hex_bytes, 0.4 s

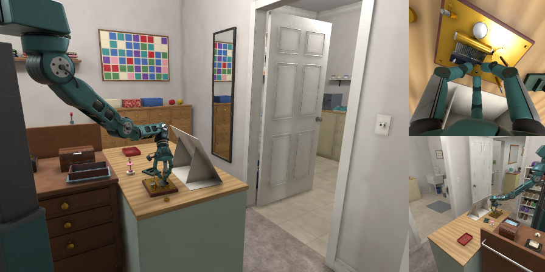R -206 486 1160, -1 100 0, -35 0 94, 19, tips 0 -18 153, 15 9 153, -15 9 152. Base. Camera 545, 0 23 97, 100 -1 0

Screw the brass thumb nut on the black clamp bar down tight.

800800800800800800D10800798812869843816797840814800800800
